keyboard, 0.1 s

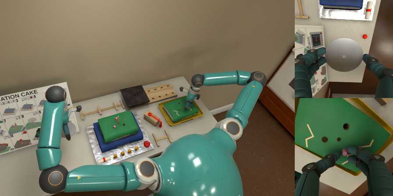R 368 1064 861, 0 100 1, 47 -1 88, 14, tips 0 -16 145, 12 15 146, -12 15 146. L -276 896 547, 0 100 -1, 41 0 -91, 78, tips 0 50 146, 12 -46 147, -12 -46 147. Base. Camera 1133, 8 76 65, 99 -11 0

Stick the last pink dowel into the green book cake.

R> x8 index 0 -1 0 middle 0 -1 0 L> x15
